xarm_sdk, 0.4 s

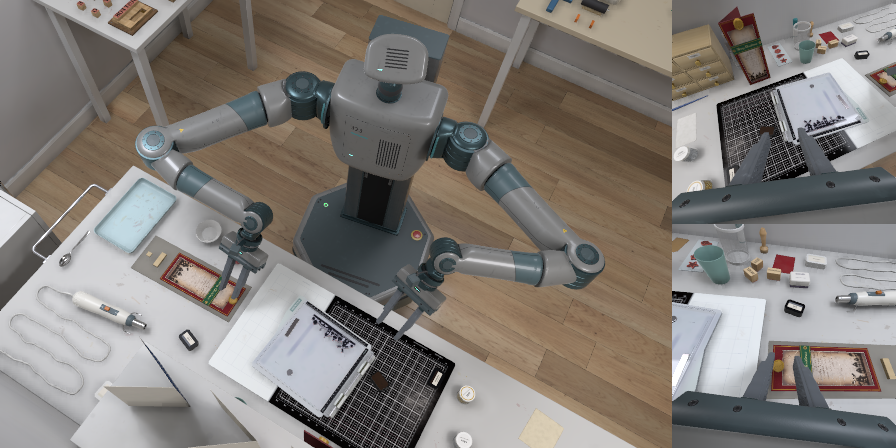R 600 -262 69, 55 -15 -82, -27 -96 0, 34. L 584 201 184, 56 -27 -79, -44 -90 0, 51. Base. Camera 1116 173 1676, -45 -12 -88, -34 94 4
right.set_servo_cartesian([599.8, -262.0, 68.8, 179.9, -35.1, -15.4])
right.set_gripper_position(228)
left.set_servo_cartesian([584.0, 200.9, 184.2, -179.8, -38.0, -25.9])
left.set_gripper_position(338)
base.move(0.0, 0.0, 0.0)

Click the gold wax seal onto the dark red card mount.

right.set_servo_cartesian([552.6, -326.5, 122.6, 180.0, -33.4, -15.7])
right.set_gripper_position(268)
left.set_servo_cartesian([583.8, 200.6, 184.1, -179.8, -38.0, -25.9])
